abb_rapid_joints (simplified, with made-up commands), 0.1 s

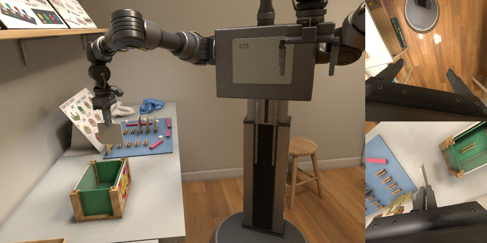R joints 108 11 101 113 70 11 -136, 345 -579 222, 0 0 -100, 98 20 0, 5. L joints 141 26 -99 129 -69 44 -162, 357 150 439, 0 0 -100, 0 100 0, 110. Torso joints 766. Base. Camera 1134 149 576, -84 -41 -34, -41 91 -8
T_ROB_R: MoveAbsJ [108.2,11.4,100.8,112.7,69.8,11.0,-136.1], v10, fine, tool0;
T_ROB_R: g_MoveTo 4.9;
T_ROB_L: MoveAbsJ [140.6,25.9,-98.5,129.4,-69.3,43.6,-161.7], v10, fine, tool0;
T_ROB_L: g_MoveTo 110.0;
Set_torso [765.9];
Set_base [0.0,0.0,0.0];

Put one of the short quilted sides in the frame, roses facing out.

T_ROB_R: MoveAbsJ [109.2,5.3,103.2,109.5,69.4,13.1,-136.4], v300, fine, tool0;
T_ROB_R: g_MoveTo 0.0;
T_ROB_L: MoveAbsJ [140.5,26.0,-98.6,129.4,-69.3,43.5,-161.7], v10, fine, tool0;
